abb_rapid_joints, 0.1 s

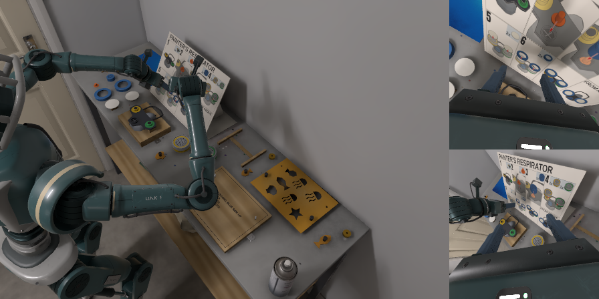R joints 68 49 -40 101 -99 73 17, 569 -186 316, 57 54 -62, 52 -82 -23, 88. L joints 95 9 -103 63 -110 63 63, 673 40 157, 56 1 -83, 2 -100 0, 70. Torso joints 421. Base. Camera -127 -765 1049, 55 34 -77, 52 -85 0
T_ROB_R: MoveAbsJ [67.9,48.6,-40.0,101.0,-99.5,73.1,16.8], vmax, fine, tool0;
T_ROB_R: g_MoveTo 88.0;
T_ROB_L: MoveAbsJ [95.4,9.3,-103.3,63.1,-110.1,62.9,63.3], vmax, fine, tool0;
T_ROB_L: g_MoveTo 70.0;
Set_torso [420.5];
Set_base [0.0,0.0,0.0];

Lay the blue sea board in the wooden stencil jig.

T_ROB_R: MoveAbsJ [67.9,48.7,-39.9,101.1,-99.4,73.1,16.9], vmax, fine, tool0;
T_ROB_L: MoveAbsJ [95.5,9.4,-103.3,63.2,-110.1,63.0,63.5], vmax, fine, tool0;
Set_base [16.3,28.4,0.3];
